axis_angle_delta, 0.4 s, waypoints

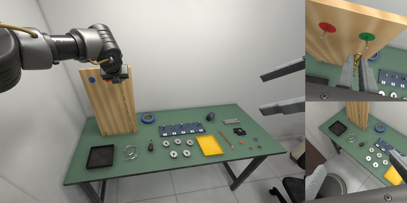R 291 -329 1432, 60 41 -69, 67 -73 15, 110. L 740 -29 1278, 66 -10 -75, -14 -99 0, 10. Camera 133 -26 1580, 77 -23 -60, -28 -96 0

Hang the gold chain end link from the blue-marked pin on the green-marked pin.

right position: 0.1 0.1 0.0
left position: 1.0 -1.6 -0.6; rotation: -0.40 -0.92 -0.05 0.6; gripper: 0.0
